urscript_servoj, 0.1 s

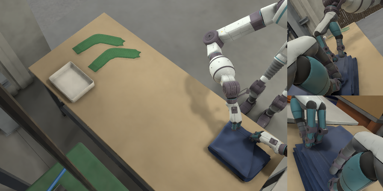R joints 64 39 -49 110 54 -57 15, 692 -24 61, 0 24 -97, 76 63 16, 10, tips 21 43 154, 30 73 155, 6 74 154. L joints 55 39 -31 95 103 -65 -58, 684 111 56, 1 -47 -88, -18 87 -46, 0, tips 22 -51 152, 29 -70 155, 6 -65 153. Torso joints 452. Base. Camera 1550 57 1677, -34 -35 -88, -69 72 -2
servoj([1.1240, 0.6785, -0.8512, 1.9206, 0.9460, -0.9946, 0.2641]) # right
rq_move(233) # right
set_thumb([0.021, 0.043, 0.154]) # right
set_index([0.030, 0.073, 0.155]) # right
set_middle([0.006, 0.074, 0.154]) # right
servoj([0.9664, 0.6848, -0.5483, 1.6589, 1.7908, -1.1293, -1.0090]) # left
rq_move(255) # left
set_thumb([0.022, -0.051, 0.152]) # left
set_index([0.029, -0.070, 0.155]) # left
set_middle([0.006, -0.065, 0.153]) # left
set_torso([0.452])
set_base([0.000, 0.000, 0.0000])

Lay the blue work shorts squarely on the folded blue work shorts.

servoj([1.1244, 0.6776, -0.8520, 1.9184, 0.9457, -0.9958, 0.2638]) # right
rq_move(231) # right
set_thumb([0.020, 0.042, 0.154]) # right
set_middle([0.005, 0.073, 0.154]) # right
servoj([0.9630, 0.6927, -0.5418, 1.6587, 1.7962, -1.1343, -1.0125]) # left
set_thumb([0.026, -0.082, 0.138]) # left
set_index([0.029, -0.044, 0.144]) # left
set_middle([0.007, -0.057, 0.149]) # left
set_base([0.000, 0.000, 0.0003])
